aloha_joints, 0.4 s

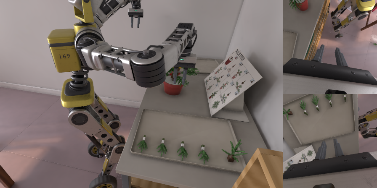R joints 103 64 -91 110 96 -102 -13, 403 -305 1021, -1 -8 -100, -86 51 -3, 25. L joints 126 8 116 67 -134 -111 5, 396 431 1110, -20 -46 -87, -92 40 1, 36. Torso joints 402. Base. Camera 58 -858 1376, 24 79 -56, 96 -29 1
[2.205, 0.136, 2.028, 1.162, -2.332, -1.933, 0.090, 0.33, 1.790, 1.117, -1.591, 1.921, 1.671, -1.772, -0.224, 0.23, 0.402, 0.000, 0.000, 0.000]

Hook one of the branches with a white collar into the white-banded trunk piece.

[2.205, 0.136, 2.028, 1.162, -2.332, -1.932, 0.090, 0.33, 1.738, 1.239, -1.605, 1.851, 1.668, -1.667, 0.159, 0.23, 0.402, 0.000, 0.000, 0.000]
